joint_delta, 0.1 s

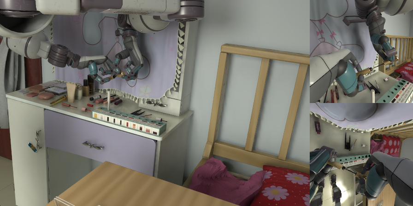R joints 113 33 -103 96 97 -103 97, 605 -115 213, -75 9 -66, 45 -66 -60, 3, tips 24 40 133, 27 72 135, 9 56 78. L joints 92 49 -102 117 -19 -31 126, 669 -20 164, 23 -64 -73, -88 19 -44, 3, tips 25 -41 132, 27 -73 135, 9 -56 79. Torso joints 486. Base. Camera -440 -879 551, 82 46 -33, 51 -86 8

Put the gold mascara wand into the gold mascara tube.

R498493501494498500499497t501507498i501494497m500499501 L500500500500500500500497t501493497i501506497m500500500 B500500500
